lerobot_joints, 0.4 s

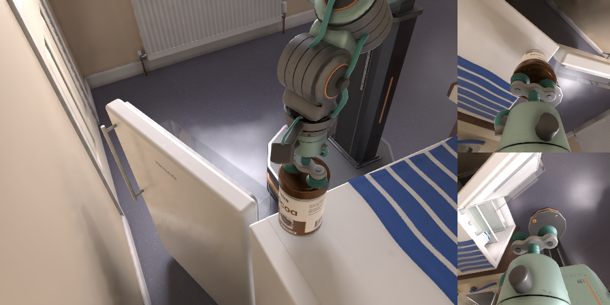R joints 139 -15 59 66 70 -60 -11, 506 78 1140, 0 0 -100, 0 -100 0, 40. L joints 133 17 -42 78 -33 -52 6, 540 562 1007, 0 0 -100, 34 -94 0, 0. Torso joints 641. Camera 767 869 1443, -23 -66 -71, -91 40 -9
{"right_j1.pos": 139.0, "right_j2.pos": -15.2, "right_j3.pos": 59.5, "right_j4.pos": 66.1, "right_j5.pos": 70.5, "right_j6.pos": -60.5, "right_j7.pos": -11.4, "right_grip.pos": 100, "left_j1.pos": 133.3, "left_j2.pos": 16.5, "left_j3.pos": -41.6, "left_j4.pos": 77.7, "left_j5.pos": -32.7, "left_j6.pos": -51.9, "left_j7.pos": 6.4, "left_grip.pos": 0, "t1.pos": 640.6}

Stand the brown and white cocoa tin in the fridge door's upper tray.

{"right_j1.pos": 138.9, "right_j2.pos": -15.0, "right_j3.pos": 59.7, "right_j4.pos": 66.4, "right_j5.pos": 70.5, "right_j6.pos": -60.1, "right_j7.pos": -11.2, "right_grip.pos": 100, "left_j1.pos": 136.9, "left_j2.pos": 4.2, "left_j3.pos": -38.6, "left_j4.pos": 91.7, "left_j5.pos": -33.2, "left_j6.pos": -45.7, "left_j7.pos": 12.7, "left_grip.pos": 0, "t1.pos": 641.1}
